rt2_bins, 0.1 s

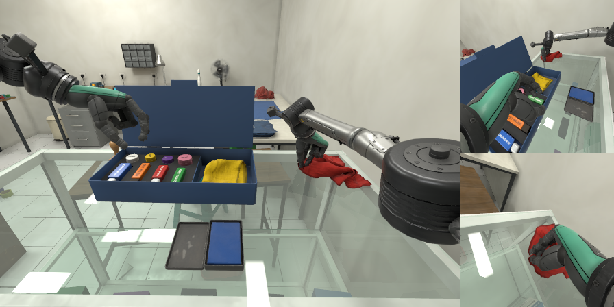R 729 -246 19, 2 0 -100, 61 -79 1, 0, tips 14 34 125, 24 47 125, 6 48 125, -10 43 56, -22 42 51. L 531 204 191, -27 -44 -86, -69 71 -15, 26, tips 15 -26 124, 24 -67 125, 7 -67 125, -10 -40 66, -21 -39 59. Base. Head 0 23. Camera 130 0 366, 89 0 -46, 0 -100 0

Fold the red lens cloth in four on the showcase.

0 127 127 132 128 127 129 255 128 128 128 128 128 128 128 128 128 128 128 128 128 128 128 128 128 128 128 128 128 186 128 128 128 128 128 128 128 128 128 128 128 128 128 128 128 128 128 128 128 128
